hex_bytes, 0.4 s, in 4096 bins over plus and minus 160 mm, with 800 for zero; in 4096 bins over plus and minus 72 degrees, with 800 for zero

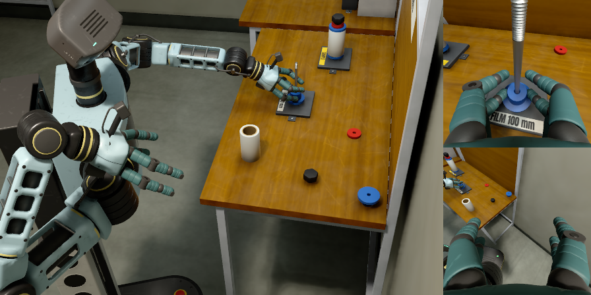R -168 709 732, 74 62 28, 43 -11 -90, 112, tips 19 -66 131, 19 66 131, -19 66 131, -19 -66 131. L 158 1095 1431, 86 51 -5, -6 0 -100, 24, tips 19 20 131, 19 -20 131, -19 -23 132, -19 23 132. Base. Camera 1156, -5 68 73, 100 7 0

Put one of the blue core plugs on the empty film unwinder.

8038018058008008000008008008008008008008008008008008008008118017F680080080049380093A8008006C680180064C8A28009B1899800800800
